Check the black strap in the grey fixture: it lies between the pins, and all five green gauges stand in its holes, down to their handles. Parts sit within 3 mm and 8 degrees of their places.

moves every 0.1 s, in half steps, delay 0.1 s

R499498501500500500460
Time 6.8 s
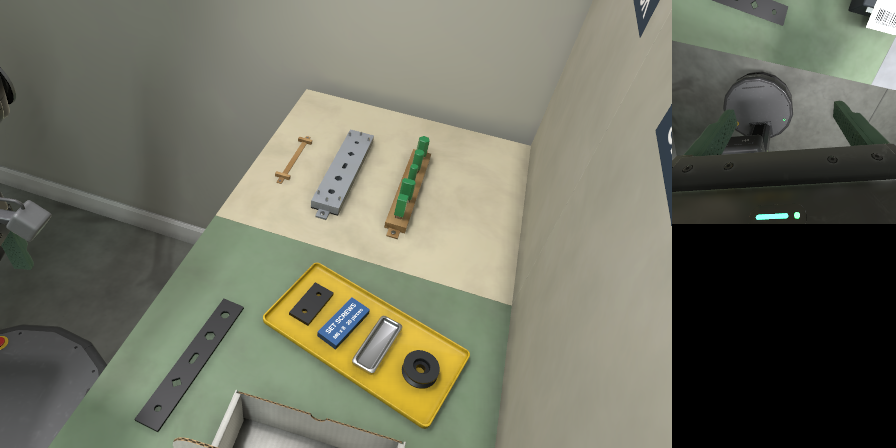C546 R418629331500600500498500400110e348541383

R504504504500496500460
R511512509500492500460
R525528517500482500500
R539542526500472500500
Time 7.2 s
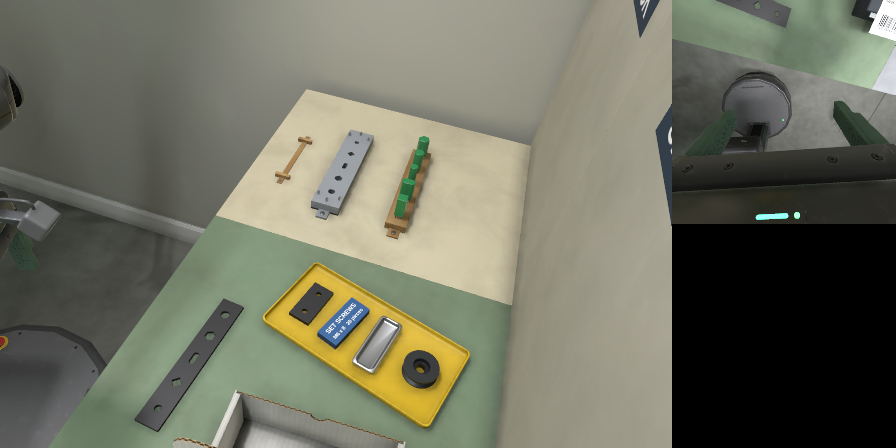C546 R422633334500600500508500400078e350542383

R551552532500466500479
R553556532499464499500
R555556533499462499500
R553556535500462500500
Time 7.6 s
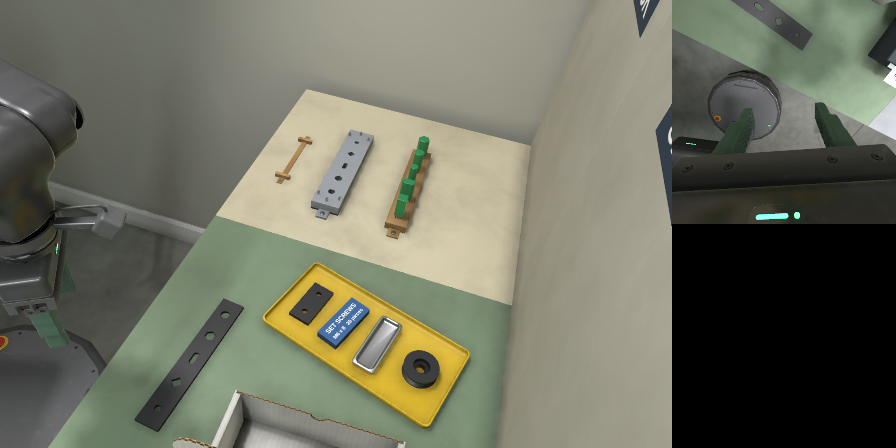C546 R433644339500600499531500405068e361545382

R552556533500462500500
R553558532501462499500
R551558532501462499500
R548560529500462500500
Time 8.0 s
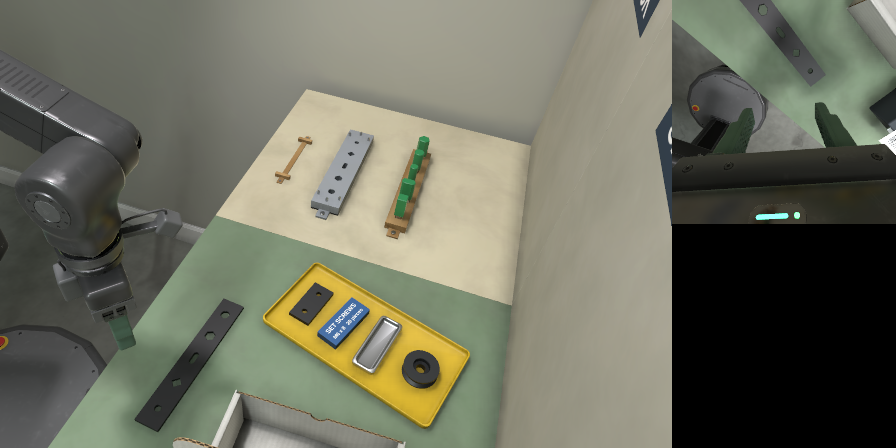C546 R445656346499600500557500418068e373550381

R542562526499462499500
R539566526500464497500
R536568523501464499500
R534570520500462500500
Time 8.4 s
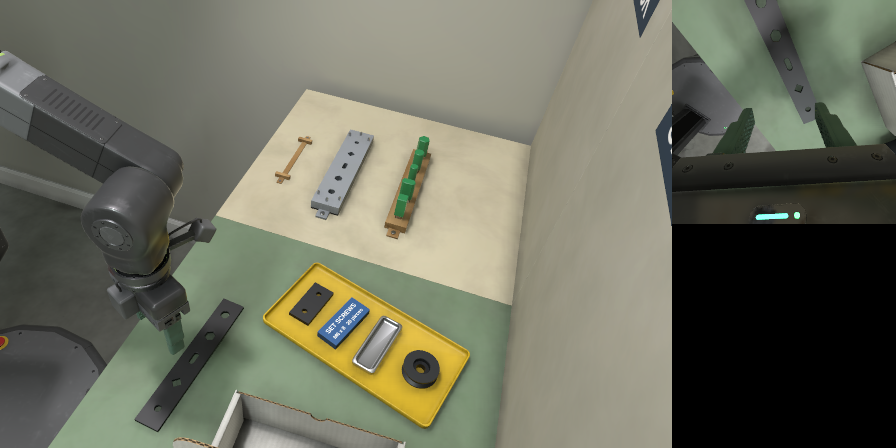C546 R454671351500600500577500437068e386557382

R529572519500462500500
R525572517500464500500
R517562512500474497500
R508546506500486497500
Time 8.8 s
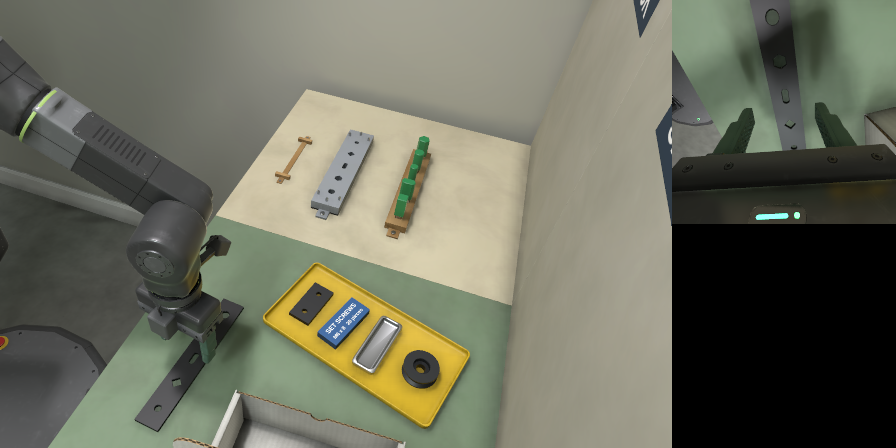C546 R460687355500600500591500459068e396565382

R500526503500494500500
hold
hold
hold
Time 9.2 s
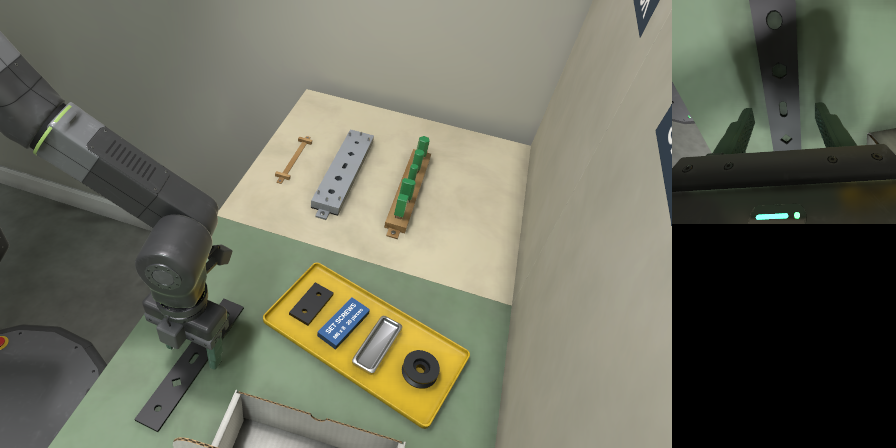C546 R460690355500600500592500460068e398567382

hold
hold
R497498500
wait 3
R497506500
R496512501
R497516500
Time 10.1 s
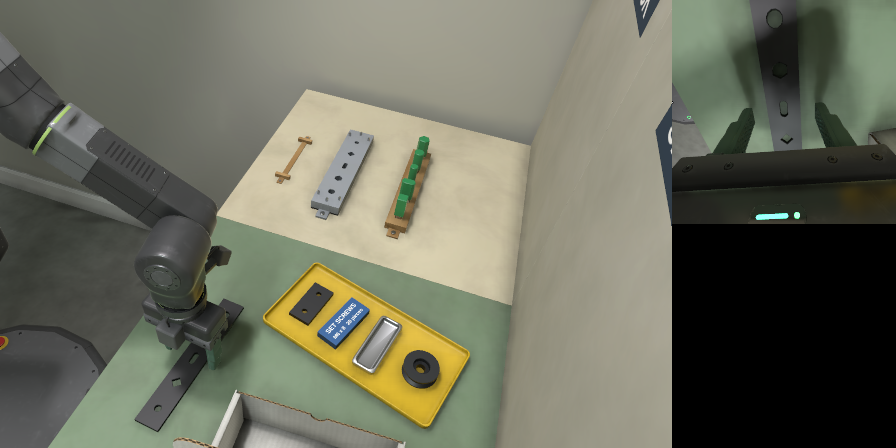C546 R459691355499600500592500460068e399568382

R499514501
R499510501
R499506501
hold
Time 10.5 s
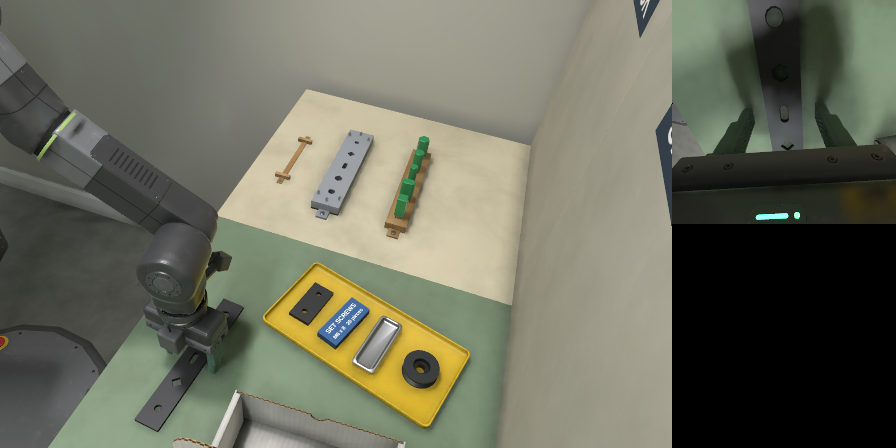C546 R460694355500600500592500460068e400569381

hold
R497498500500500500460
R497498500500500500460
R497498500500500500460
hold
R499500501499500499460
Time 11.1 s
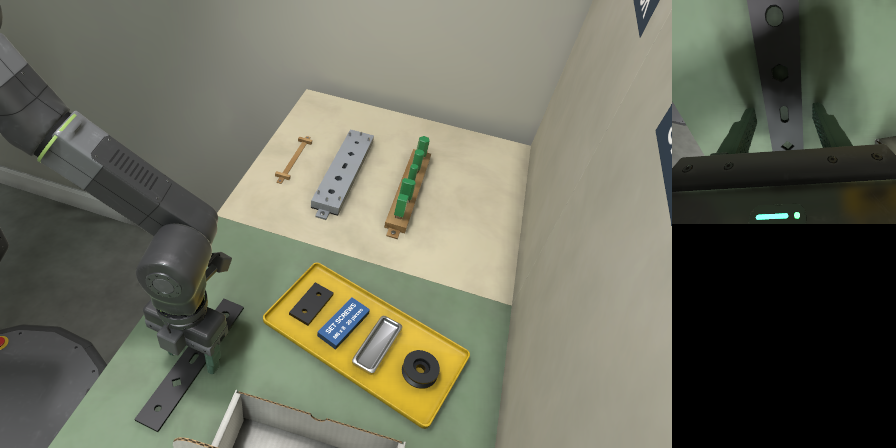C546 R459694355500600500592500460041e400569381

R499500501499500499490
R499500501500500500490
R499500501500500500490
hold
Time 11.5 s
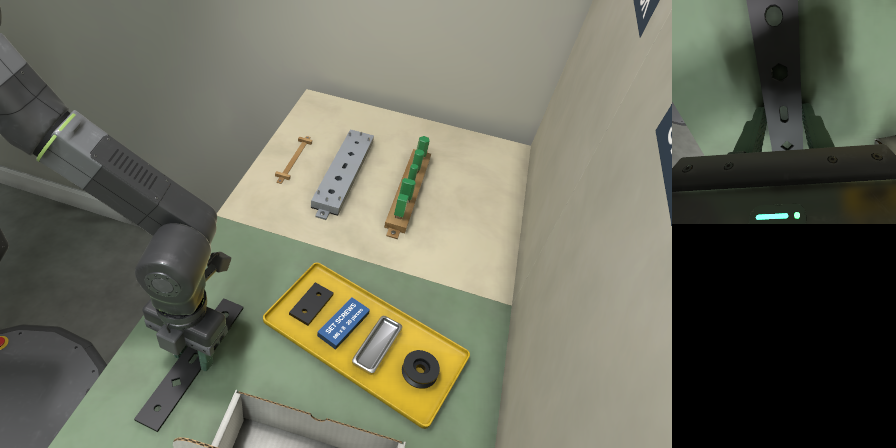C546 R459694355500600500592500460039e400569381

hold
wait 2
R499484501
R499462501
R499428501
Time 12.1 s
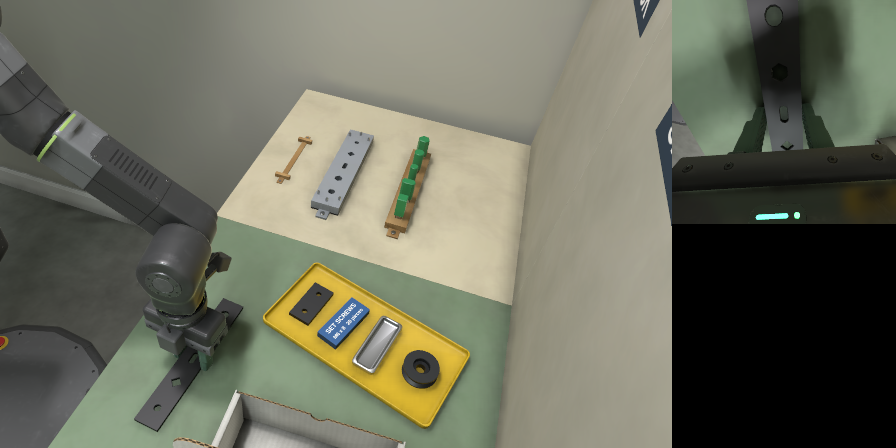C546 R459691355500600500592500460039e398567382

R496404504
R488406522500508500500
R478426544500518500500
R468458567500526500500
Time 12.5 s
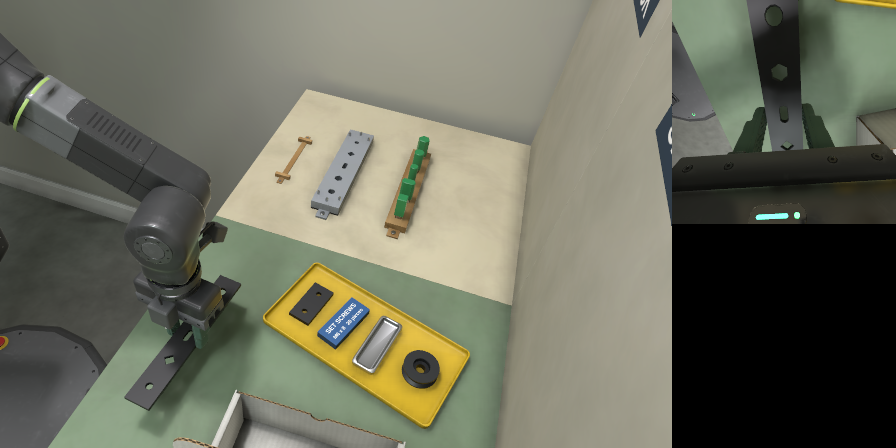C546 R458675358500600500590500456039e388558386

R458482583500534500500
R454496593500536500500
R452498594501536499500
R454496593501538499500
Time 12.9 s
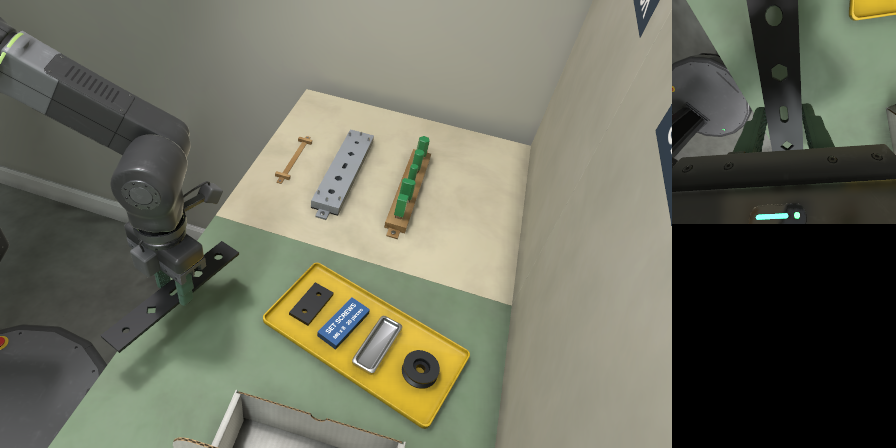C546 R449671376500600499577499436039e379553394

R452496591500538500500
R454496590501536501500
R457498584501534501500
R467498563500526500500
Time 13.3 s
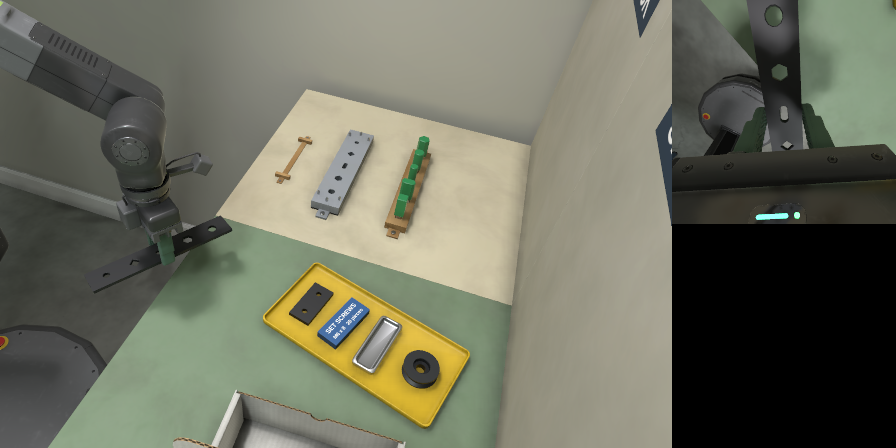C546 R440671395500600500556500417039e372549402

R478496541500520500500
R490496518501534499500
R494496506501554499500
R497496500500572500500
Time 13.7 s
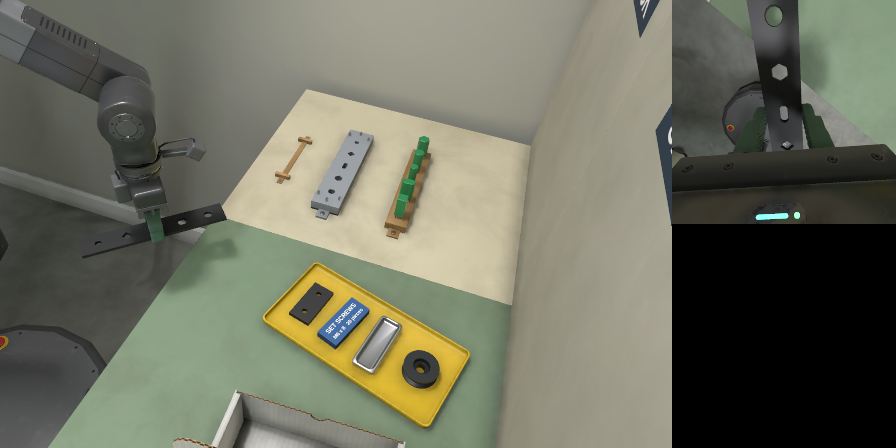C546 R436672403500600500534499406039e369548404

R499496499500582500500
R500498500500588500500
R499498499501590499500
R497496500501590499500
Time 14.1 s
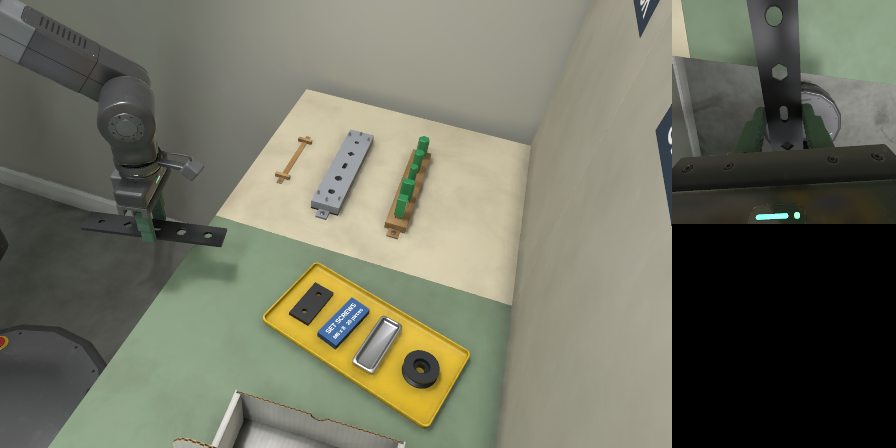C546 R436672403500600499473499404039e370548404

R497496500500588500500
R497496500500588500500
R499496499500588500500
R499496499501580499500
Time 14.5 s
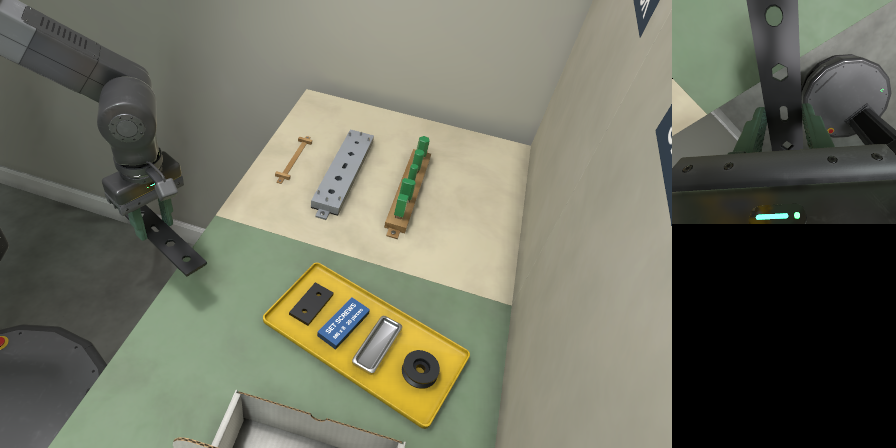C546 R436672403500600500420500441039e370548404

R497496500501564499500
R497496500500536500500
R497496500500512500500
R497496500500502500500
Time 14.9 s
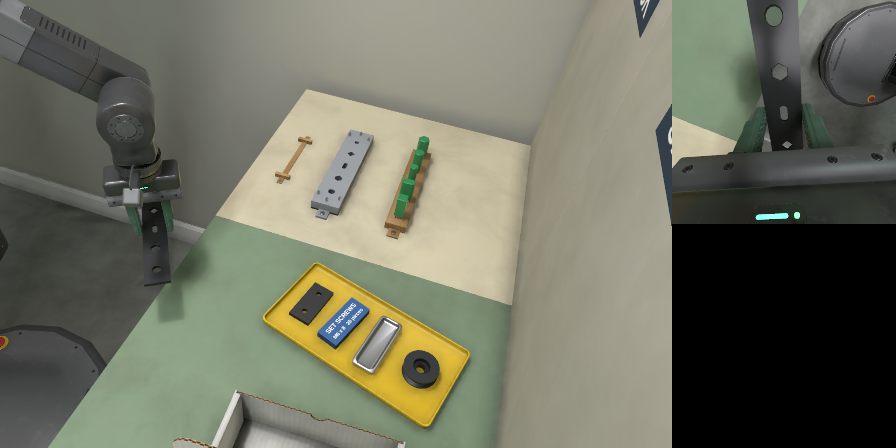C546 R436672403500600500403500475039e370548404

hold
R499496499
hold
hold
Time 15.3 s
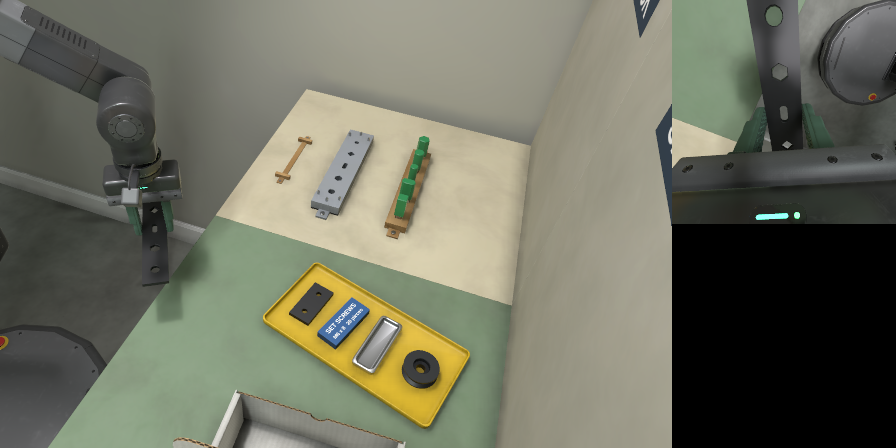C546 R436672403500600500403500476039e370548404

B501502499
B503507497
B506515494
B509524491
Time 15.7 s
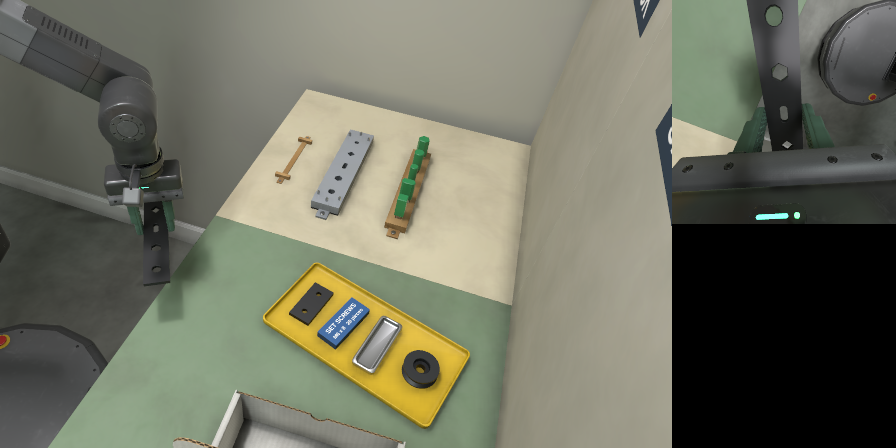C546 R437671404500600500403500476039e371548407

B512532488
B515539485
B518545483
B521550481
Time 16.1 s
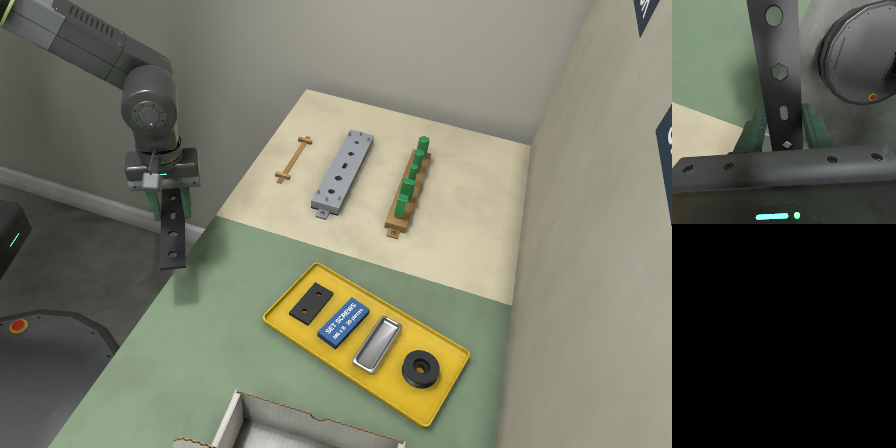C546 R444671415500600500402500481039e378548420

B523555479
B524560476
B525563475
B527565475
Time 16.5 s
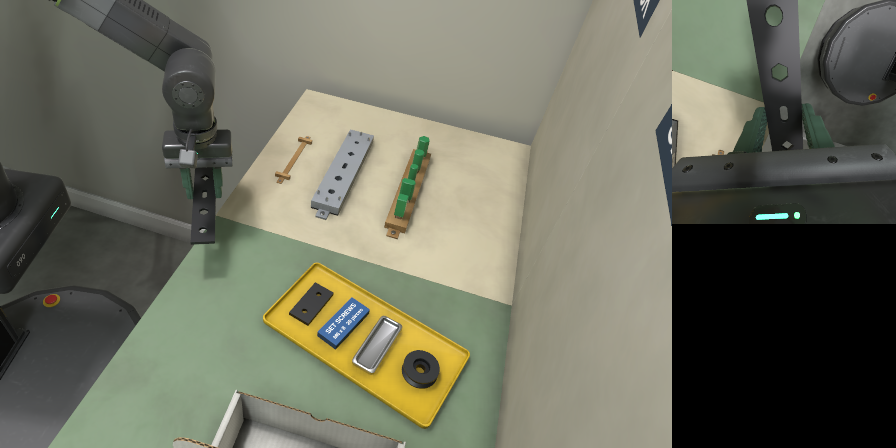C546 R457671431500600500401500487039e391548440

B527566475
B527566474
B527565474
B526563475
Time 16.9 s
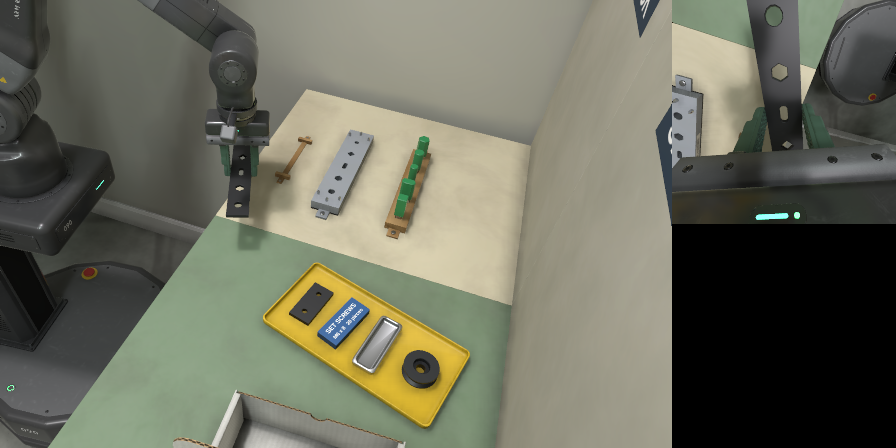C546 R472671447500600500400500495039e407548461

R497496500500502500500 B525560477
R497496500 B523556478
B521551480
B518546482
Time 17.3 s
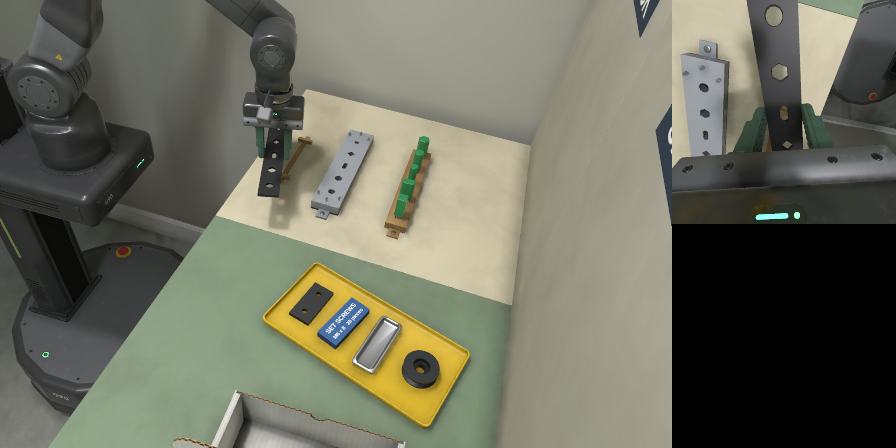C546 R486672461500600500400500503039e422548479

B516540485
B513533487
B510525490
B507517493
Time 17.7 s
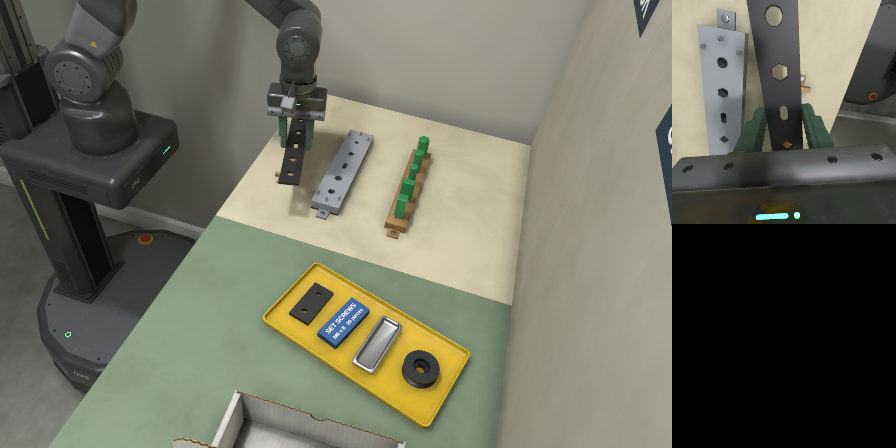C546 R495672468500600500400500506039e431548489

B504509497
hold
hold
hold
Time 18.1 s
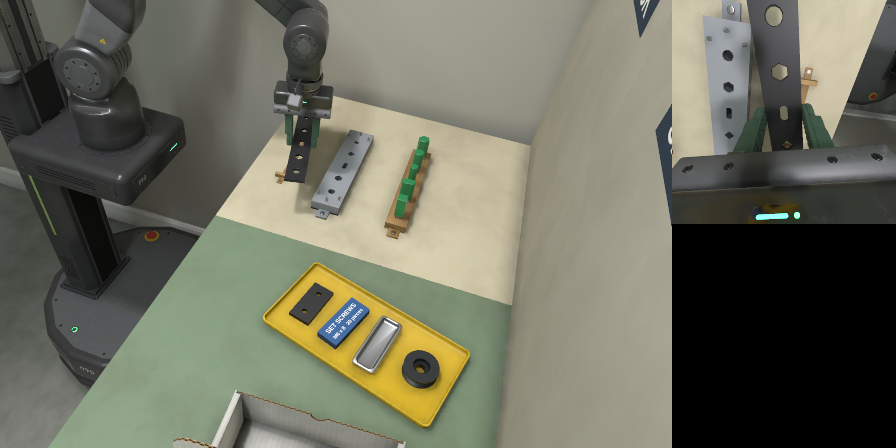C546 R496671469500600500400500507039e433548491

hold
hold
R511500503500506500500
R528502509500512500500
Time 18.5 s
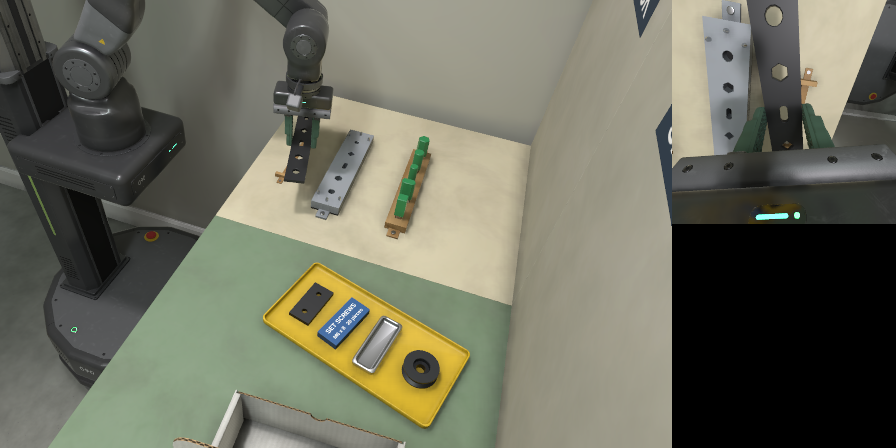C546 R497672469500600500400500509039e434549491

R556508515500520500500
R576514521500528500500
R586526522501526499500
R580534522500520497500
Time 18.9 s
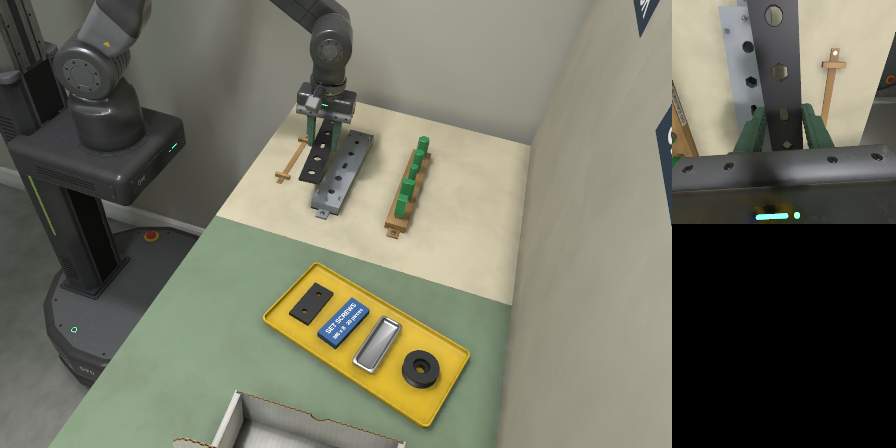C546 R512676473499600500403499526039e446555492

R554538515499512499500
R527538507
R510532502
R501526501
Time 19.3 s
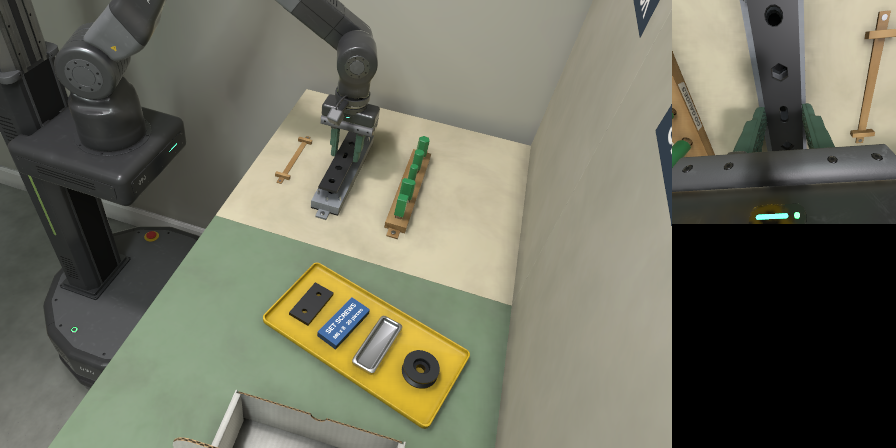C546 R520685475500600500405500531039e455562493

R497518500
R497512500
R497506500500500500500
hold
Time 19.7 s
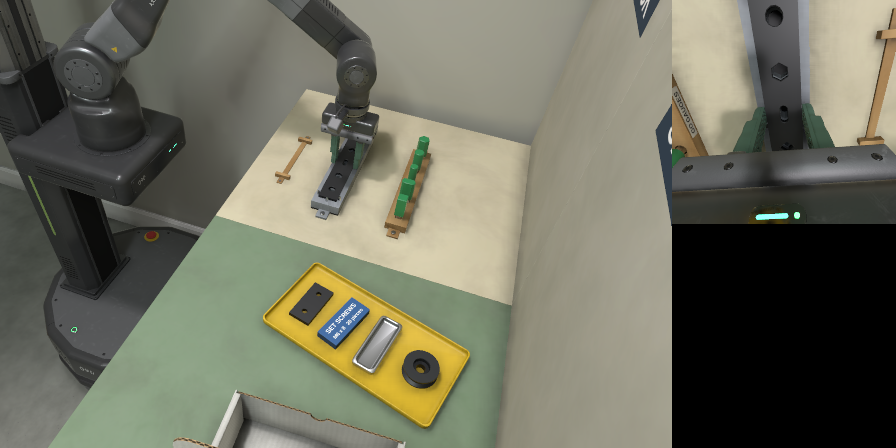C546 R520687475500600500405500531040e457563493

hold
R497492503
R497480503
R499468501
R497468500
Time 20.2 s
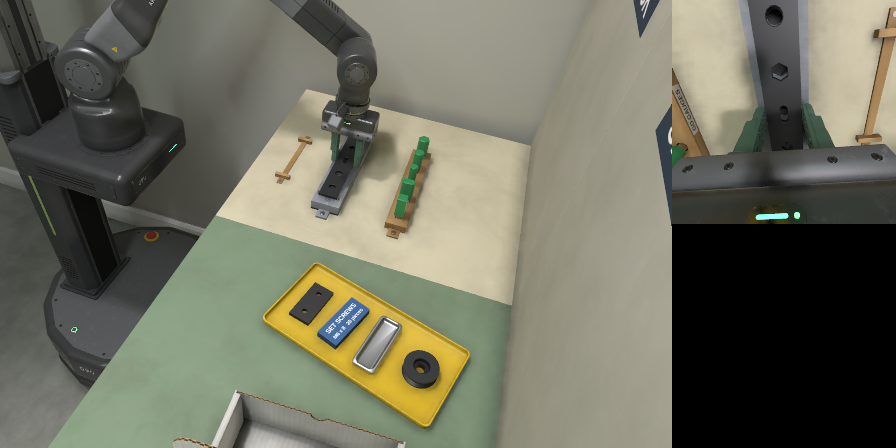C546 R520684476500600500405500531039e455562493

R497478500
hold
R499496499
hold
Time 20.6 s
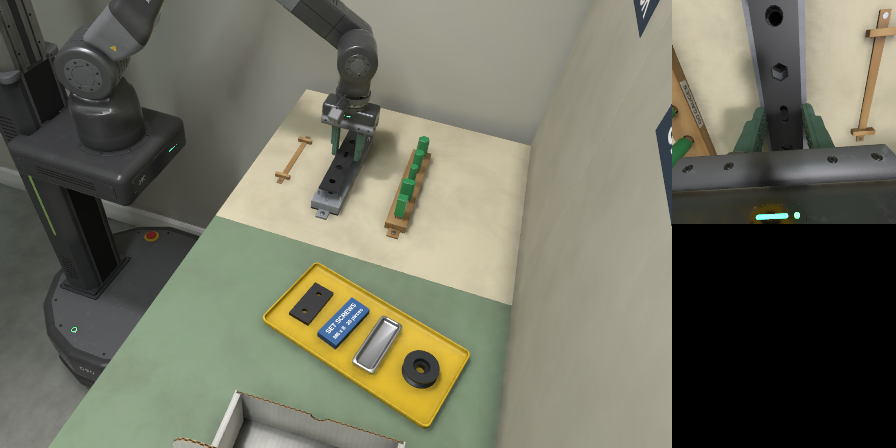C546 R520682476500600500405500531039e454561493

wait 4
R499496499
hold
hold
hold
R497500500497500500500
R496506499496500501500
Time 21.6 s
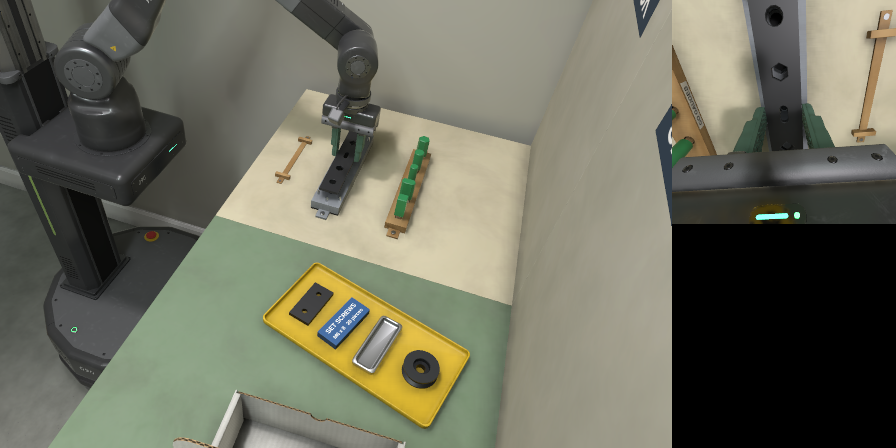C546 R520683475500600499405500531039e454561493

R497514500496500501500
R499520499
R499520499
R496514499
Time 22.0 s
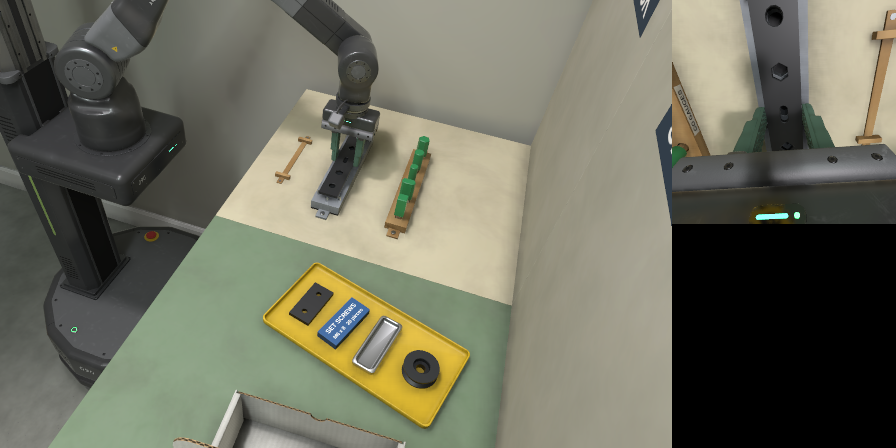C546 R520687475499600497405500531040e457563493

R497504500
R497498500
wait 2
R497500500500500500512
hold
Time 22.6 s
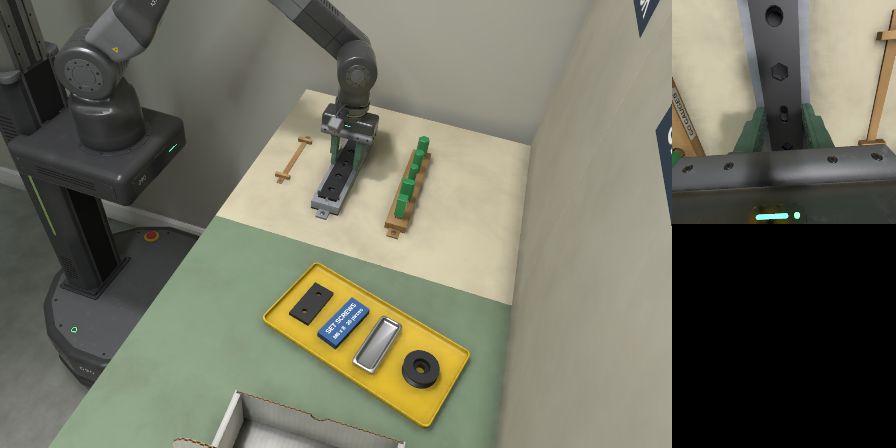C546 R520688475499600497405500531039e457564494

hold
hold
R499490499
R499476499
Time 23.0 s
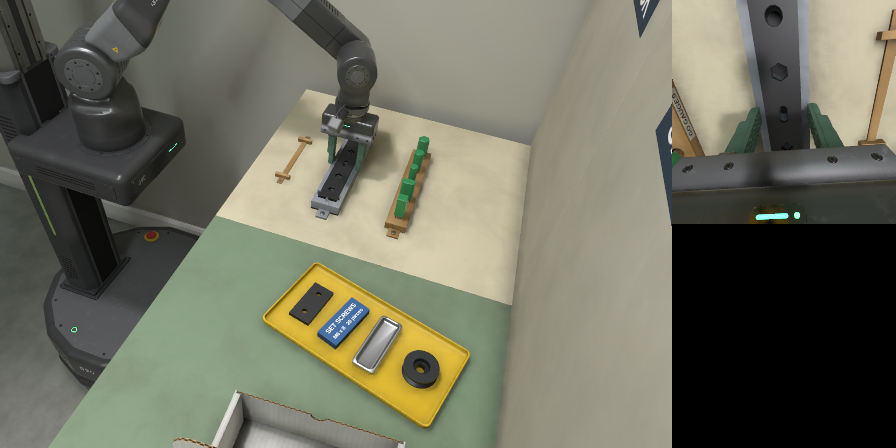C546 R520687475499600497405500531052e457564494

R506452497
R518428493
R527426490500492500500
R530448490500478500500
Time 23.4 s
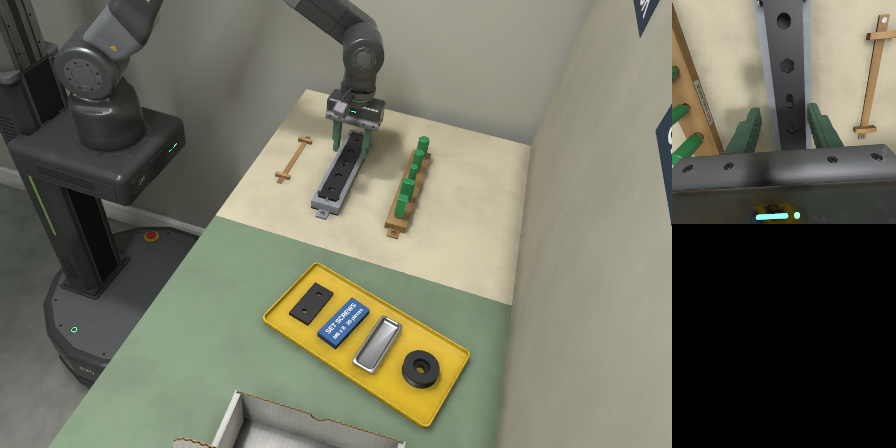C546 R525674474499600497404500527052e453560493

R531472489500468500480
R536484488503464500500
R540488486503462500500
R544492485501462499500
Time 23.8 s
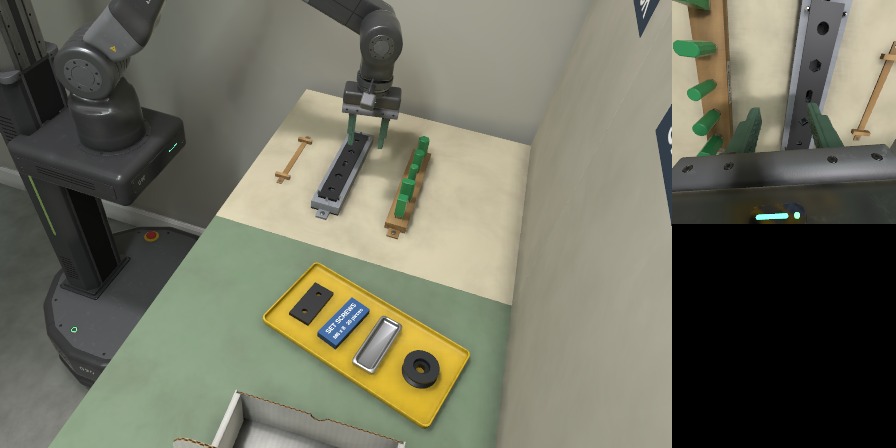C546 R532671471500600499400500504052e456563491

R545494484500464500500
R548496484500464500500
R548498484501464499500
R548498484501464499500
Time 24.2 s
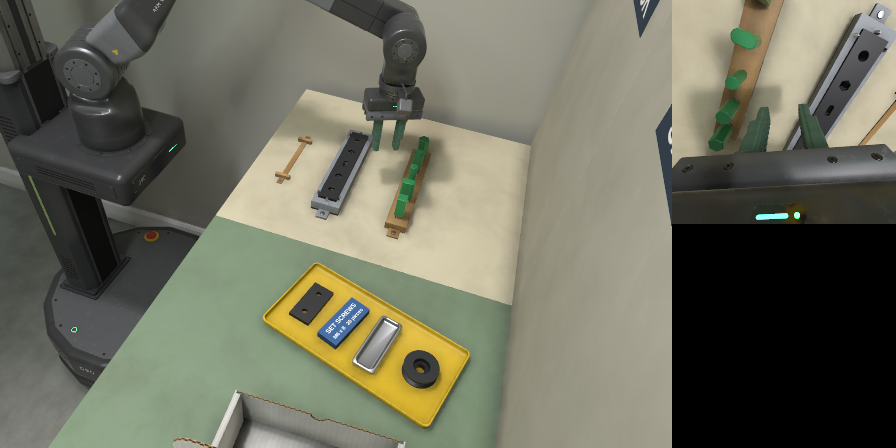C546 R542670468500600499403500477032e463569490

R550500482500466500500
R554508481501468501500
R548526484501478501500
R533550488501490499500
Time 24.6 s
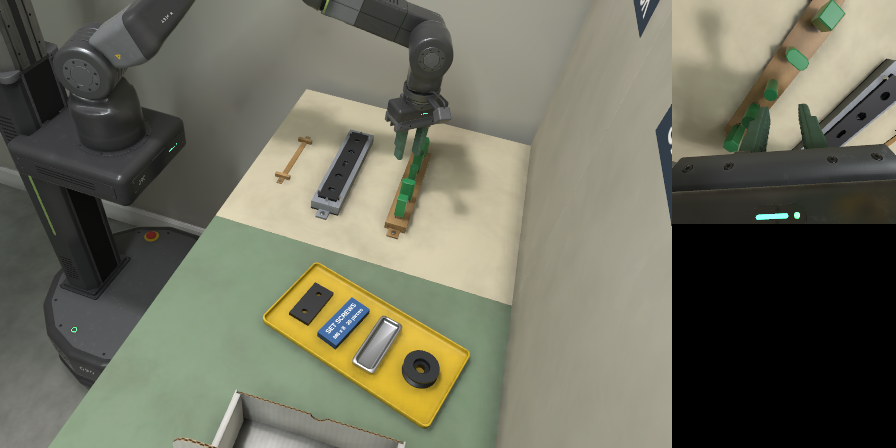C546 R555674464499600500411499455032e471578487

R516556496
R504542499
R499524499499500499468
R497510500
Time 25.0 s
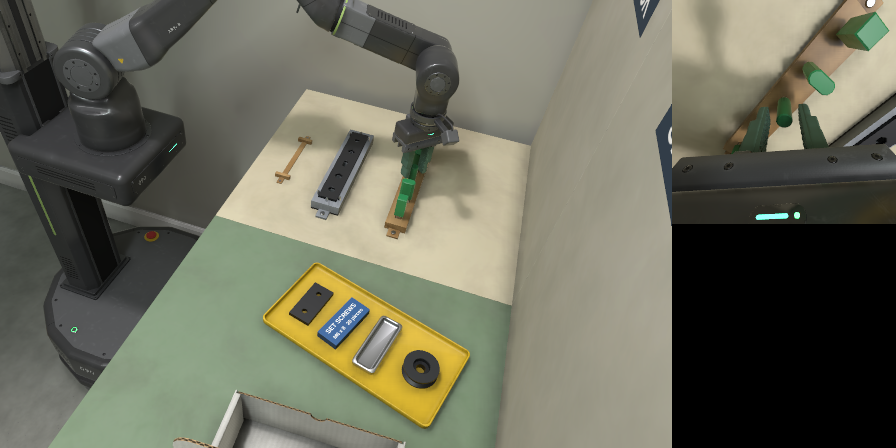C546 R556682463500600500411500454032e475584487

hold
R497498500
hold
hold
